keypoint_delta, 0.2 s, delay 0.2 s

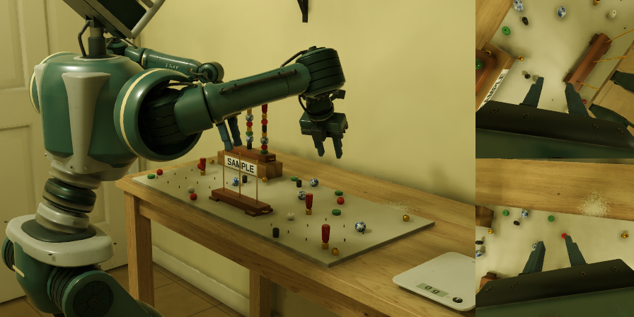R 239 430 1633, 26 87 42, 86 -1 -50, 39. L -15 441 1768, 30 94 -16, -48 1 -88, 42. Base. Camera 590, 0 26 96, 100 1 0

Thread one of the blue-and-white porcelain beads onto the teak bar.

R531553569501500502501500502 L486551500580487556492487568 B500500500
